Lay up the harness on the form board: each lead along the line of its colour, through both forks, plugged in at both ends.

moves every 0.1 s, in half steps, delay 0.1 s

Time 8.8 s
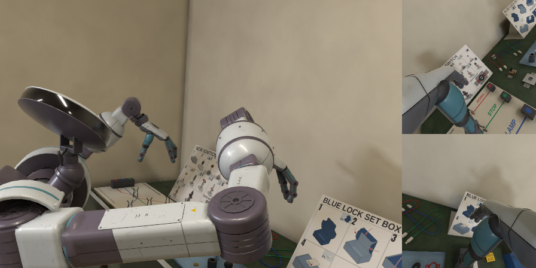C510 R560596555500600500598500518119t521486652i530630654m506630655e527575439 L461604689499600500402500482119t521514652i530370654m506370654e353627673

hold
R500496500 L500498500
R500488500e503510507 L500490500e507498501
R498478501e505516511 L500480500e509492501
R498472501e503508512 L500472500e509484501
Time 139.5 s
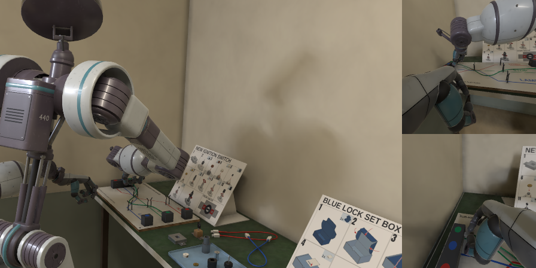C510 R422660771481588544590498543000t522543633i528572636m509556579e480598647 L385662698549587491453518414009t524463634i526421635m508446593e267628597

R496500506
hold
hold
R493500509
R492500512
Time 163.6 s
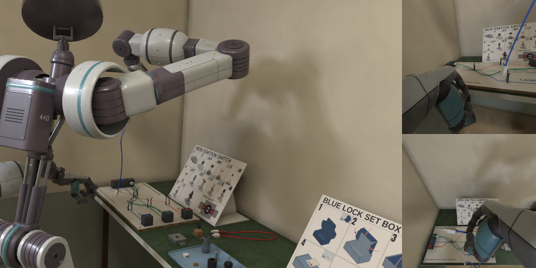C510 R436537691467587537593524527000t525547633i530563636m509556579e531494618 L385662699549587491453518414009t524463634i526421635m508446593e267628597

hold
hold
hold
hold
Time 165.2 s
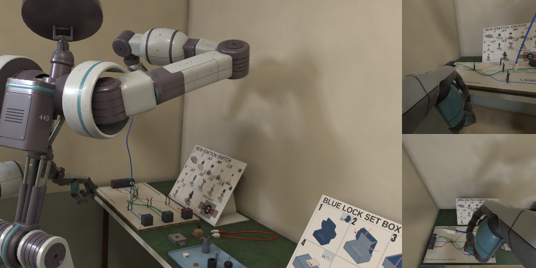C510 R436537691467587537593524527000t525547633i530563636m509556579e531494618 L385662698549587491453518414009t524463634i526421635m508446593e267628597

hold
hold
hold
hold
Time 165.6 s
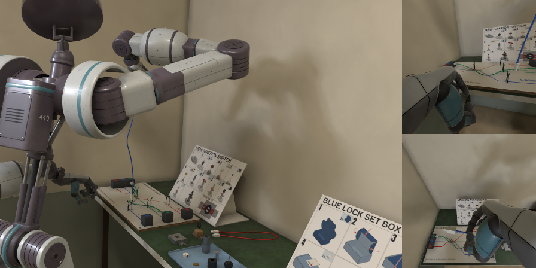C510 R436537691467587537593524527000t525547633i530563636m509556579e531494618 L385662698549587491453518414009t524463634i526421635m508446593e267628597

hold
hold
hold
hold
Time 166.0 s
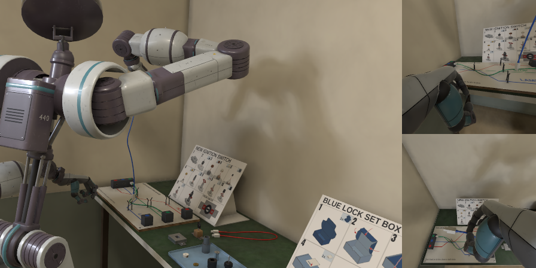C510 R436537691467587537593524527000t525547633i530563636m509556579e531494618 L385662698549587491453518414009t524463634i526421635m508446593e267628597

hold
hold
hold
hold
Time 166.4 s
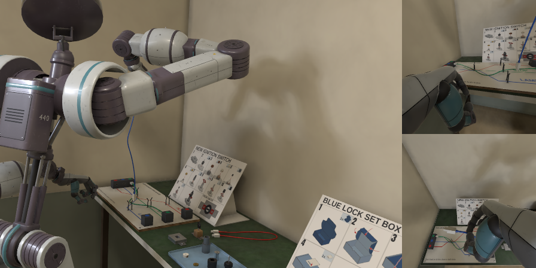C510 R436537691467587537593524527000t525547633i530563636m509556579e531494618 L385662698549587491453518414009t524463634i526421635m508446593e267628597

hold
hold
hold
hold
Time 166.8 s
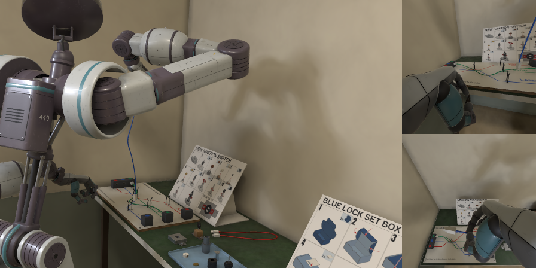C510 R436537691467587537593524527000t525547633i530563636m509556579e531494618 L385662698549587491453518414009t524463634i526421635m508446593e267628597

hold
hold
hold
hold
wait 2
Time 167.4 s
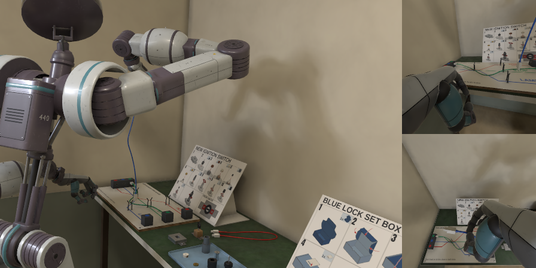C510 R436537691467587537593524527000t525547633i530563636m509556579e531494618 L385662698549587491453518414009t524463634i526421635m508446593e267628597

R506502493497500499500
R511502484494500501500
R513502479492500501500
R515502478491500499500
R514502481491500499500e507490482
